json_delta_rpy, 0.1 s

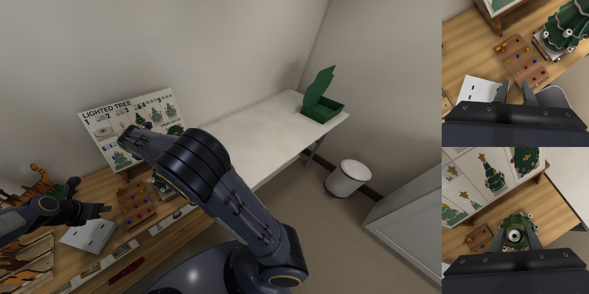R 558 39 227, 42 -12 -90, -28 -96 0, 43. L 450 276 160, 39 -21 -90, -46 -89 0, 29. Base. Camera 47 -31 740, 64 -29 -71, -41 -91 0

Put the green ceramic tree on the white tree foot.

{"right": {"position": {"x": 0.1, "y": 0.1, "z": -0.7}, "grip": 0.30}}
